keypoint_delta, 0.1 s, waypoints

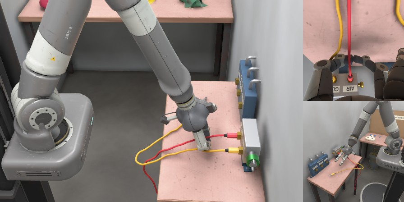R 141 916 873, 38 92 3, 8 -6 99, 0, tips 0 -12 159, 30 124 157, 0 7 162, -30 124 157. Camera 969, -3 65 76, 100 4 0

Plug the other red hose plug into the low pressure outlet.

R478482503500501495501500504t500505499i500500500m500496498r500501500
